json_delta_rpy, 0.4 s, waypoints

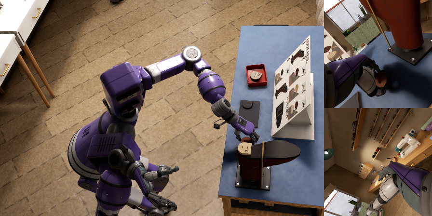R 379 -430 553, 100 0 7, 1 -99 -11, 96, tips 15 -12 123, 21 106 124, 4 106 125, -13 107 122. L 585 92 37, 5 -2 -100, -96 28 -5, 46, tips 15 -17 125, 24 -77 125, 6 -78 125, -10 -42 57. Base. Camera 627 -1033 1711, -22 60 -77, 98 13 -17

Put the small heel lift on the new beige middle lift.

{"right": {"position": {"x": 0.0, "y": 0.1, "z": -0.1}}, "left": {"position": {"x": -0.7, "y": 0.0, "z": 27.9}, "rotation": {"roll": -1.8, "pitch": -11.3, "yaw": 0.6}, "grip": 0.33, "thumb": {"thumb_x": 2.0, "thumb_y": -26.3, "thumb_z": -6.1}, "index": {"index_x": -1.2, "index_y": 14.1, "index_z": -2.6}, "middle": {"middle_x": -0.5, "middle_y": 14.0, "middle_z": -3.4}, "ring": {"ring_x": 0.0, "ring_y": 0.1, "ring_z": 0.0}}}
